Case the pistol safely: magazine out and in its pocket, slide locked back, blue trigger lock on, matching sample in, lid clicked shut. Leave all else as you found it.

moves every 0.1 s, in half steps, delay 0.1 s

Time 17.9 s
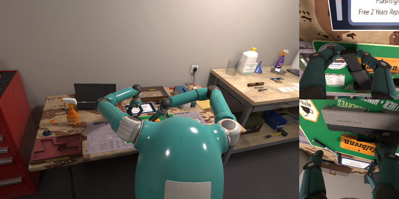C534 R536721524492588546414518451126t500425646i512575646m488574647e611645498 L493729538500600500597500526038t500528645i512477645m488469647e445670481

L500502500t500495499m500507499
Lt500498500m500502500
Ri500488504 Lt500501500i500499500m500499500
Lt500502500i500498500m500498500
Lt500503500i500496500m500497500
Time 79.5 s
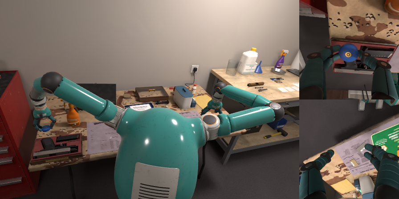C534 R621690493500600500401500511076t500453646i512546647m488546647e670628435 L364709467500600500594500533037t500527644i512473646m488472646e411606426

B500461513
B500462513
B500463513
B500464512
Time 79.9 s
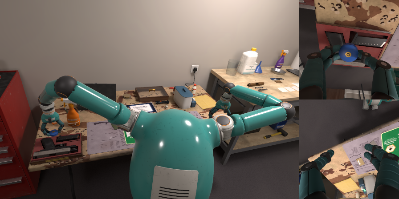C534 R635690495500600500400500507076t500453646i512546647m488546647e685628439 L378709459500600500593500537037t500527644i512473646m488472646e427606419

B500465512
B500467511
B500468511
B500470510
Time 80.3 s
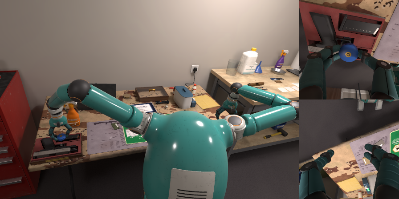C534 R647690497500600500400500504076t500453646i512546647m488546647e699628443 L392709452500600500591500540037t500527644i512473646m488472646e442606414

B500472509
B500475508
B499477508
B499479508
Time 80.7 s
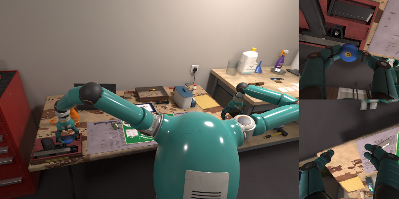C534 R655690499500600500400500501076t500453646i512546647m488546647e707628445 L402709447500600500590500543037t500527644i512473646m488472646e451606412

Lt500476492 B500482506
B500485505
B500487504
B500490503
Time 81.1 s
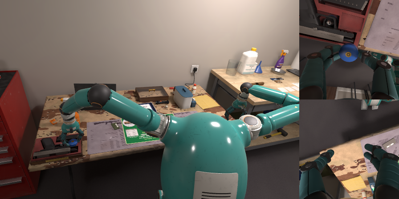C534 R662690500500600500400500499076t500453646i512546647m488546647e716628448 L410709443500600500590500545038t500528645i512473646m488472646e460606408

B500493502
hold
hold
hold
